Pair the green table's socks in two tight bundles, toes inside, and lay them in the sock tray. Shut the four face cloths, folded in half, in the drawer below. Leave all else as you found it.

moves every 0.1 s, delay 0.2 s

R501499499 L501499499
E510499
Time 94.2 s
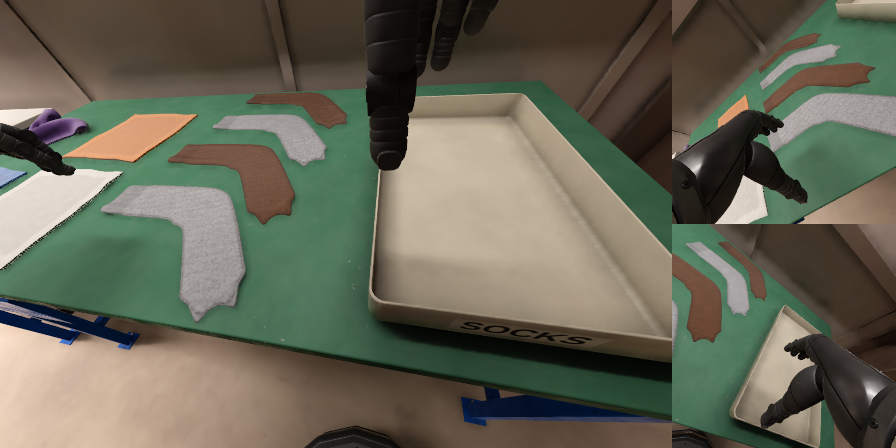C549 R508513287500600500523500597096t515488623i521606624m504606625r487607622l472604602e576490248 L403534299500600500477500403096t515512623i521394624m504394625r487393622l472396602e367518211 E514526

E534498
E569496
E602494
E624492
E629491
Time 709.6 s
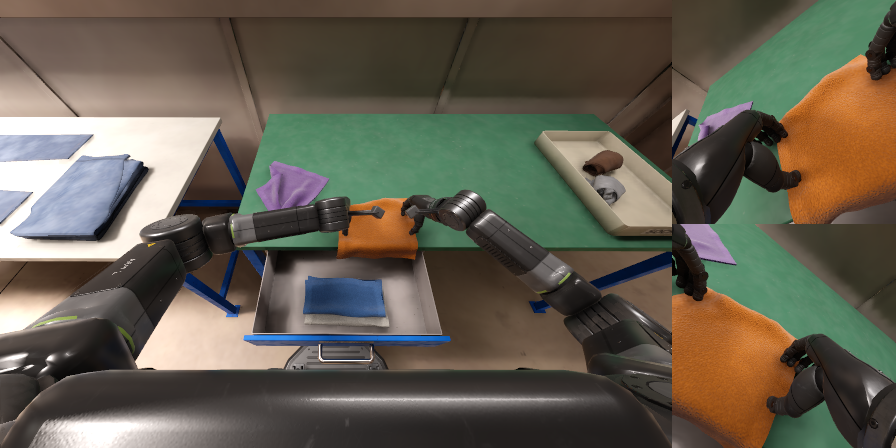C555 R558645354489599502489497599057t515509624i521581625m504581625r487576621l472578609e614600266 L508645353511599504498504400056t515489624i521418625m504418625r487417622l472415609e425593304 E500554

Rm500499500l500499500 Li499498501
hold
Rr500499500 Lm499498501
Li500498500
hold
Rt500503500i500499500m500499500 Lt499503500i500499500m500501501r500502500l500501500
Rt500508500i500496500m500498500 L498504499t500498500i500500499m500501500r500506500l500506500
R499503499t500516499i500492499m500496499 L498503498t500488499i500505499m500503499
R499503498t501526496i500487498m500492498r500499500l500499500 L498503497t501476496i500512498m500507498r500504500l500505500
Rt502531493i500484497m500489498r500497500l500496500 L498503497t502465491i500519497m500511498r500503500l500503500
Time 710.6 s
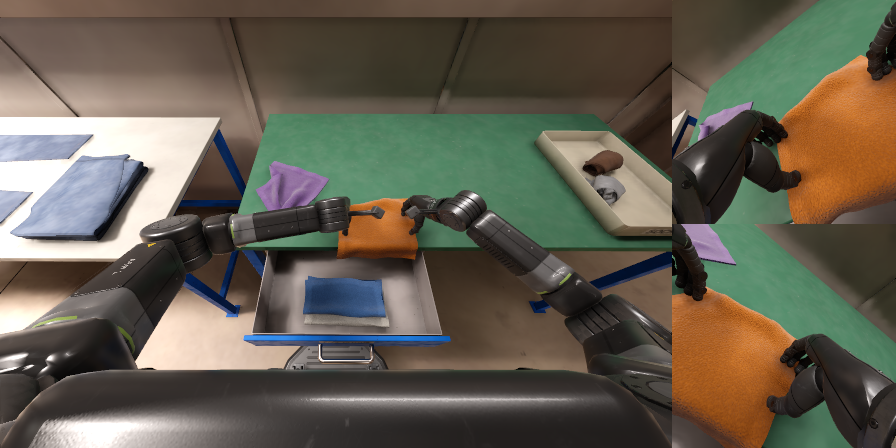C555 R558645353489599502489497599054t515511624i521580625m504580625r487575621l472577609e614600266 L508645353511599504498504400055t515489624i521418626m504419626r487419622l472417610e425593304 E500554

R500502498t501522494i500487498m500490499r500494500l500494500 L498503497t502473492i500517497m500511499r500506500l500505500
R499501498t500507499i500493499m500492500r500492500l500492500 Lt501488497m500509500r500509500l500508500
R499501497t499496503i500498501m500495501r500492500l500492500 L499502497t498523507i500492503m500497503r500502500l500502500
R499501496t499494503i500500501r500494500l500494500 L499502497t497527508i500491503m500497503r500501500l501501500
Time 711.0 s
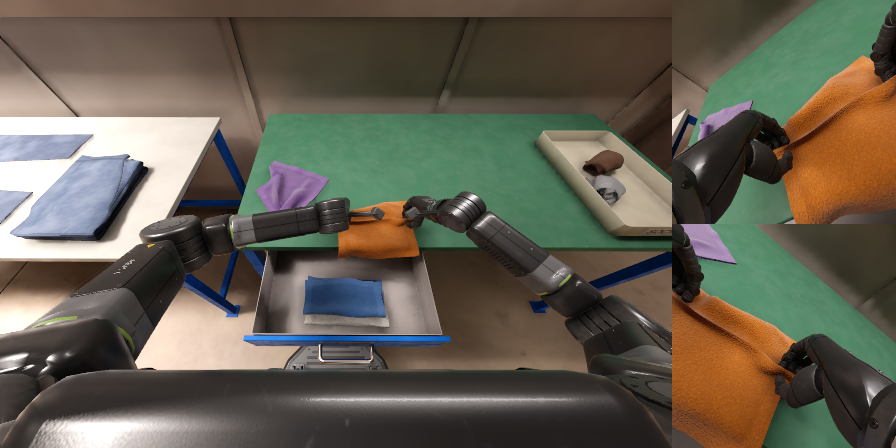C555 R558645353489599502489496599009t517542619i521563623m504569623r488572621l472574609e614600265 L508645352511599504498504400008t517456617i521435623m504430623r487425622l472424610e425594304 E500554

R499502496500500500500t499493502i500501501m500499501r500498500l500498500 L499503496500500500500t498521505i500491503m500496503
R499503497t499492502i500503501m500500501r500501500l500501500 Lt499504501i500497501m500499501r500503500l500501500
R499503498500500500500t499491503i500505501m500501501r500503500l500503500 L499504497500500501500t500497500i501500500r500506500l500506500
R499503497500500500500t499494503i500502501r500501501l500501500 L498504497t501491498i500504499m500502499
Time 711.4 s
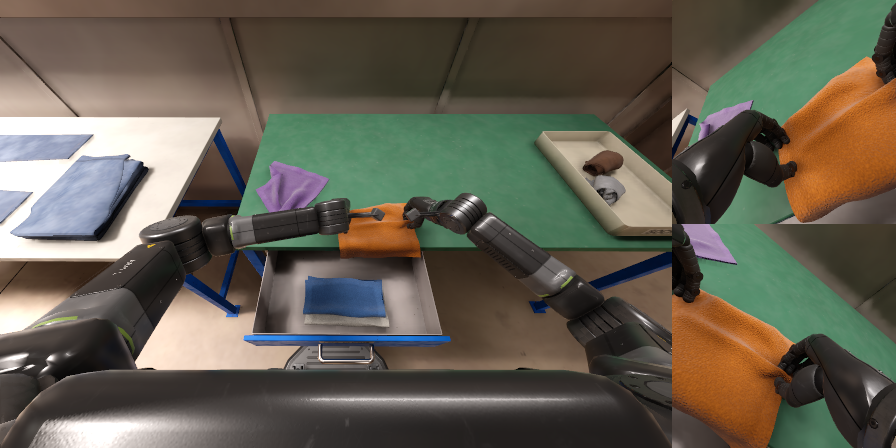C555 R558645352489599503489496599012t516537622i521562624m504565624r488564621l473566609e615600264 L508645351511599504498504400029t515475624i521431625m504431625r487429622l473427610e425594304 E500554

Rt500497502r500496501l500496500 L498503497t502481495i500509498m500505499
R499503497500500500500t500504499i500495499m500498500r500495500l500495500 L498503497500500500500t503473490i499514496m500508498
R499503496t501513496i500490498m500495499r500495500l500496500 L499503497t503474489i499515495m500508498r500502500l500502500
Rt502521492i500487496m500493498l500498500 Li500512496m500506498r500503500l500503500
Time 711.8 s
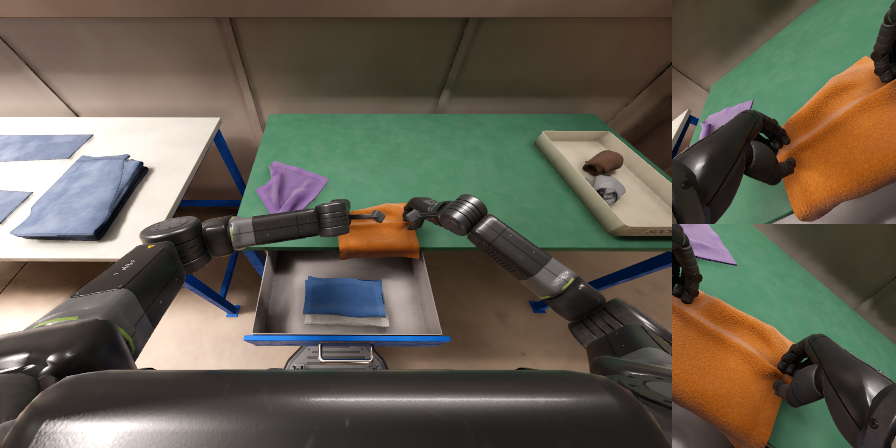C555 R558645352489599504489495599017t515534623i521565625m504566625r487565622l473567609e615600264 L508645350510599505498505400017t516466622i521434625m504433624r487435622l473433610e425594304 E500554

R499502497500500500500t503524489i500486495m500492498l500498500 L499502497500500500500t502484492i500513496m500505499r500503500l500503500
R499502497501500500500t503523489i499486495m500492498r500498500l500498500 L499502497t502484492i500514496m500505499r500503500l500503500
Ri499485495l500498500 L499503496501500500500t502483492m500505499r500503500l500503500
R499503497t502523488i499484494m500492497r500498500l500497500 Lt502482491i499515495m500506499r500503500l500503500
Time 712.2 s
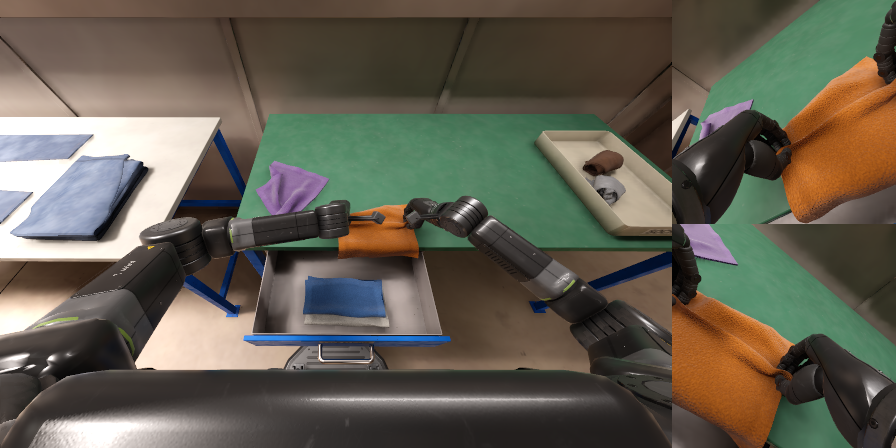C555 R558645351489599504489494599004t516542621i521559624m504562624r488560622l473562609e615600263 L508645350511599505498505400000t517454619i521438624m504439623r487438622l472436610e425595303 E500554

R500503497t503524488i499483494r500498500 L499503496i499516495
R500502496500500500500m501492497r500498500l500498500 Lt501481490i499517494m501507498r500502500l500502500
Ri499482493r500498500 L499504497
R500503498t503525487m501491497r500498500l500498500 Li499517494m501507498r500502500l500502500
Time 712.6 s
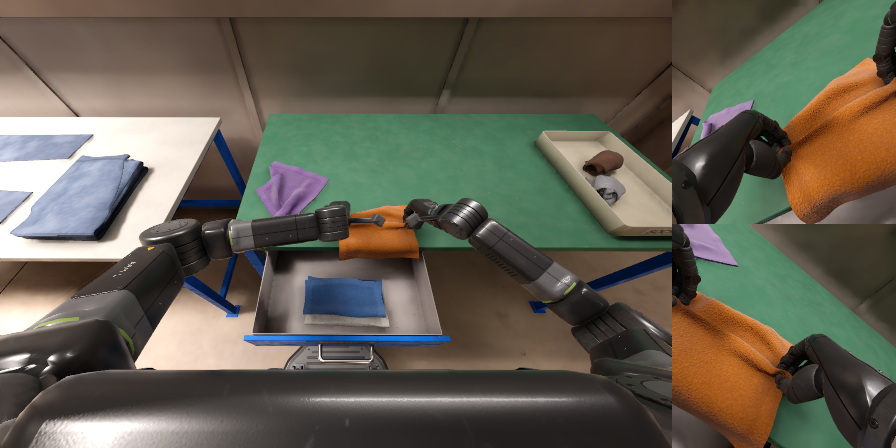C555 R558645351489599506489493599003t517542621i521560625m504560624r488557622l473559609e616600262 L508645349511599507498507400000t517454620i521438624m504440624r487441622l472439610e424595303 E500554

Lt501480490
Ri499481493 L499503498
Li498518493m500508497
Rr500499500 Lt501479489r500501500l500501500
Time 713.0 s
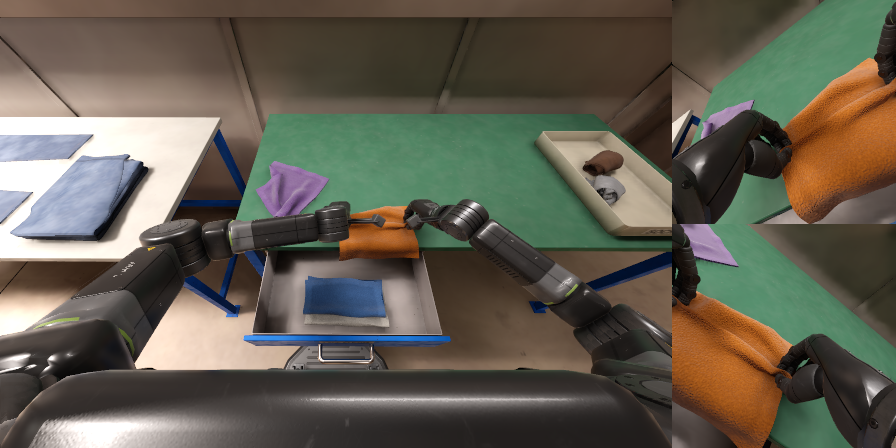C555 R558645350489599506489492599002t517543622i521560625m505560624r488555622l473557609e616600261 L508645349511599507498507400000t518454620i522439625m505440624r487443622l472441610e424595303 E500554

Rt503526487m500491497l500499500 Li499519493
hold
Ri500480492r500499500
Rm500490496
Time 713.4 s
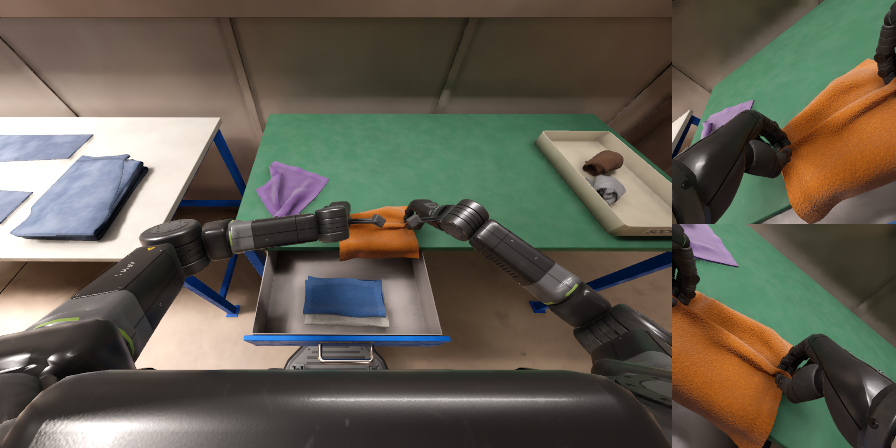C555 R558645350489599506489492599002t516543622i520560625m505559624r487554622l473556609e616600262 L508645349511599507498507400000t517453620i520439625m504440624r487444622l472442610e424595303 E500554

Rt503527486r500499500l500499500 Lm500509497r500501500
Rr500499500 Ll500501500
Lt502478488
Li498519493
hold
Li499520493
Lr500501500
Lt502477488m501508497l500501500
Li499520492
R499502499 L499503499
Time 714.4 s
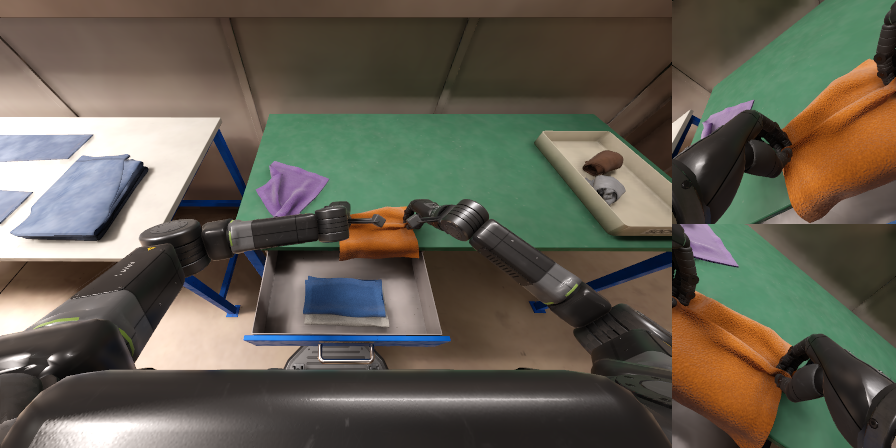C555 R558645350489599506489492599002t517543622i522560625m504559625r487553622l473555609e616600262 L508645349511599507498507400000t518454621i521440626m504443624r487446622l472443610e424595303 E500554

R499497498 L499498499t501476487
R499490498 L499491499500502500500m501508497r500501500
R498480497499500500500 L499481498500503500500
R496472496499500501500i498479492r500499500 L497473497500504499500l500501500
R493469493 L495470494500503499500i496521492
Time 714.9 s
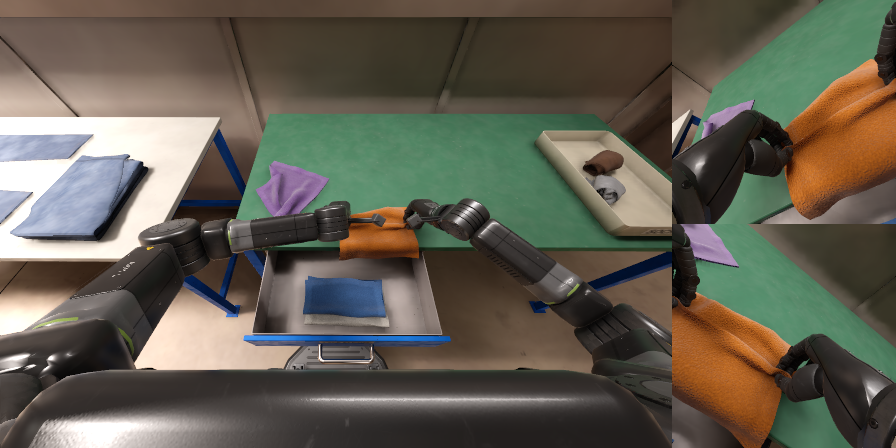C555 R558644349489599506489493599001t517543622i522560626m504559625r487553622l473555609e616599261 L508644348511599506498507400000t519454621i523439626m504444624r487446622l472444610e424595303 E500554

R490471490500501500500 L492472492500502499500
R486473486501501500500t503528485i499479491m500490496l500499500 L487475487501502500500t501476487e485488502
R482476482501501500500 L483476484m500507496r500501500
R480481479501501500500 L479481481501501500500t502475486
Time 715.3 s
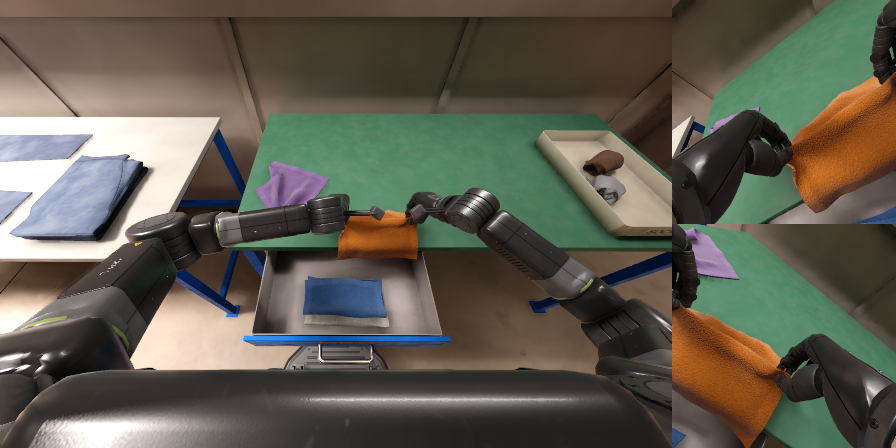C555 R556634347488599505489494599001t516542622i520559626m504558625r487552622l473555609e618597263 L506634346512599506494507400000t518454621i519440626m504444624r487447622l472445610e420591304 E500554

R479485477501501500500r500499500 L478485479501501500500i501522491
R479491475501500500500 L478491477501501500500m501507497
R479495473502499500500 L479494475502502500500
R479497472502499500500 L479497473502502500500
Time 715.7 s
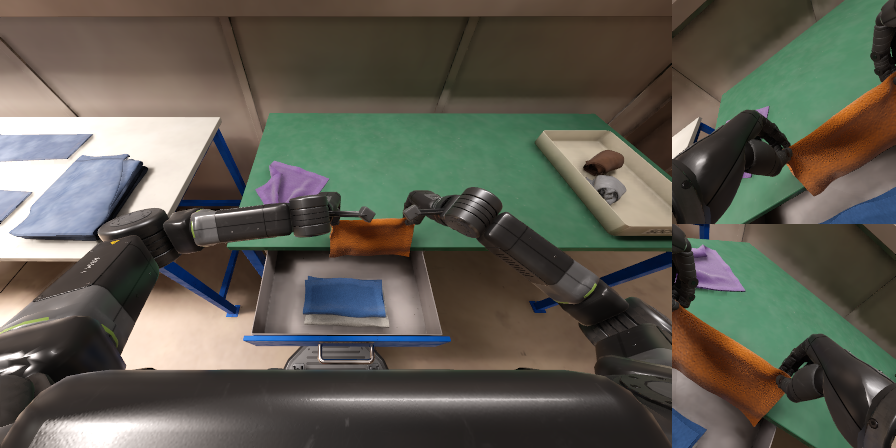C555 R549626340488599507491492599001t514542622i516559626m503557625r487552622l473554609e617597263 L499626340512599508492509401000t517453621i518439626m503445624r487448622l472445610e412588303 E500554

R479497471502499499500 L479498472502502501500
R480497473502499499500 L480498474502502501500e479497487
R481499475503499500500 L481499476503502501500e480497487
R483506479505499500500 L483506479505502500500e481502484
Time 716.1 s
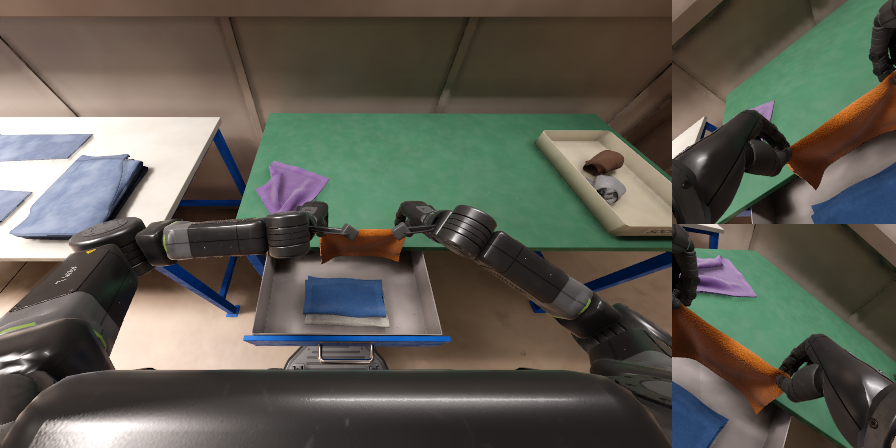C555 R542625330488599509490489599001t514542622i516559626m503557625r487551622l473554609e615601262 L492625330512599510490511401000t517453621i516440626m503445624r487448622l472445610e404588298 E500554

R486514483508499500500 L486514483508501500500e484509481
R488524486510500500500 L488524487510500500500e488514479
R491530490511500500500 L491530490511500500500
R494532494512500500500 L494532493512500500500
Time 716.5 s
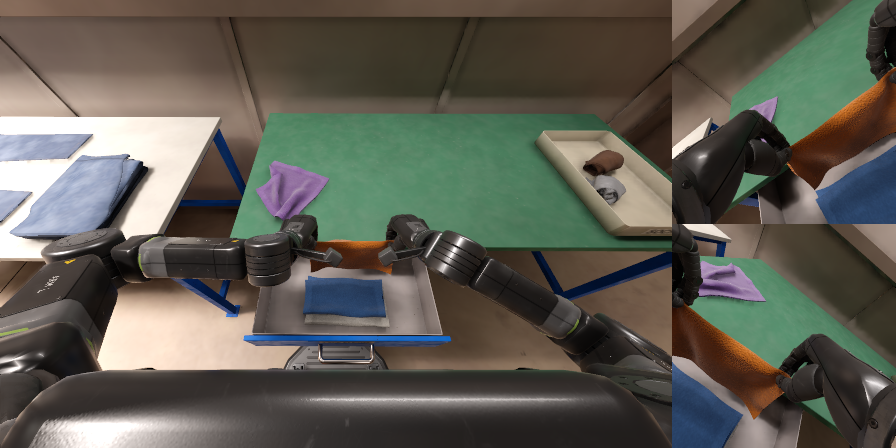C555 R535627322488598516489483598001t514543622i516559626m503557625r487551622l473554609e613606258 L485627323512598516487518402000t517453621i516439626m503445624r487448622l472445610e397589292 E500554

R498529498514500500500t505528485e500506471 L497529498514500500500
R500527502515500500500 L499527503515500500500t502476487
R501526505515500500500 L501526506514500500500l500501500
R500521507512500500500 L500522507512500500500
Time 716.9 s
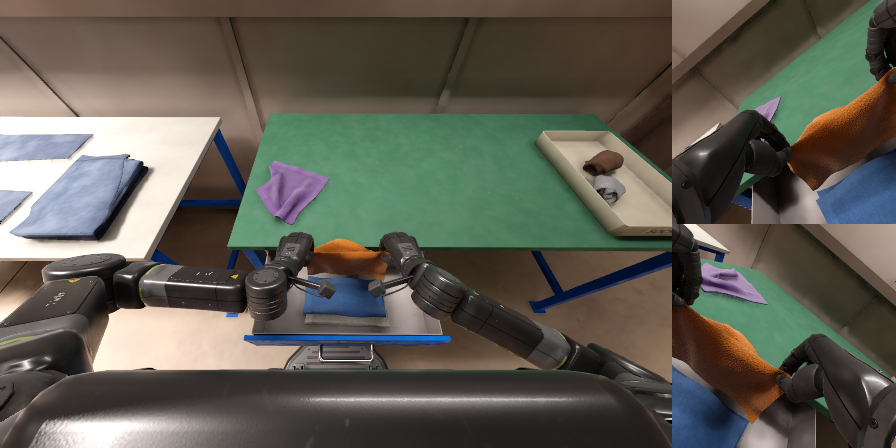C555 R533638320488594531489468594001t514543622i516559626m503558625r487551622l473554609e611610247 L483638321512594532487533406000t517453621i516439626m503445624r487448622l472445610e394596284 E500554

R500516507509500500500 L500516506509500500500e505508496
R500508505 L500508505
hold
R500500501501500500500 L500500501
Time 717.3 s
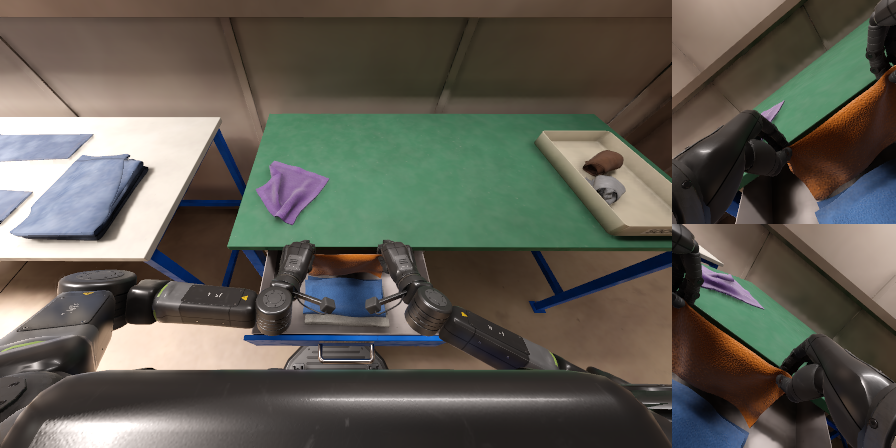C555 R533646323488588546488453587001t514543622i516560626m503558625r487551622l473554609e610612239 L483646324512588546487548413000t517453621i516439626m503445624r487448622l472446610e396601280 E500554

hold
hold
hold
hold
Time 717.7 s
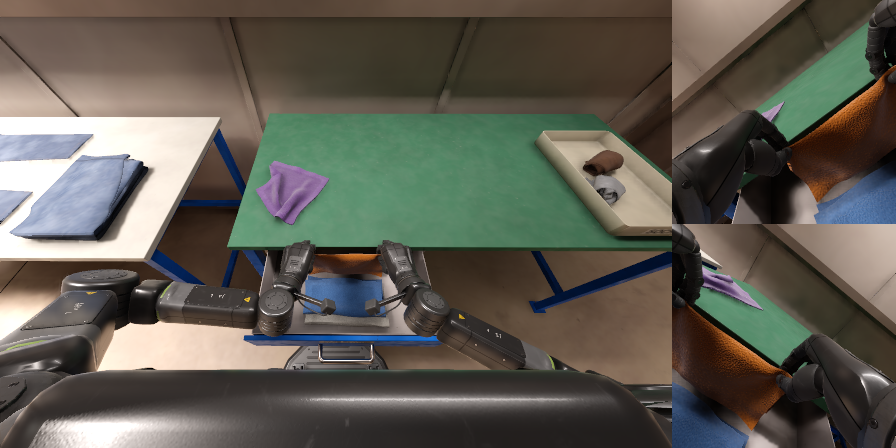C555 R533647323488587548488451586001t514543622i516560626m503558625r487551622l473554609e609613238 L483647324512587548487549414000t517453621i516439626m503445624r487448622l472446610e396601280 E500554

hold
R501500502 L500500502
hold
L500500502
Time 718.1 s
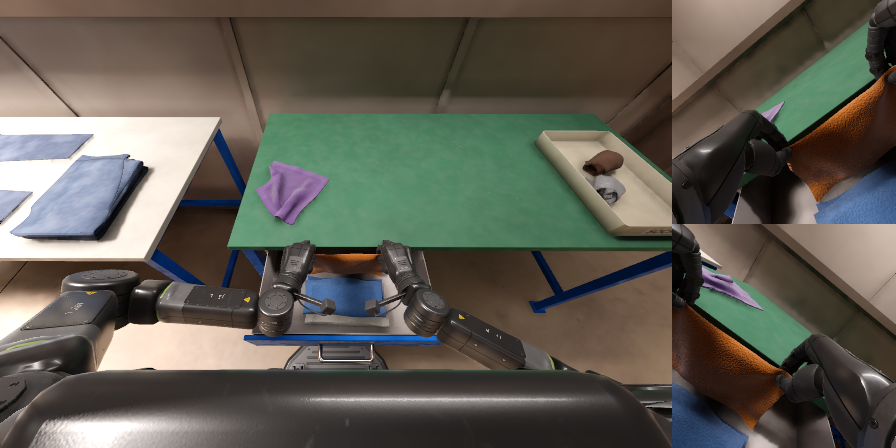C555 R533647324488587548488451586001t514543622i516560626m503558625r487551622l473554609e609613238 L483647324512587548487549414000t517453621i516439626m503445624r487448622l472446610e396601281 E500554

hold
hold
hold
hold
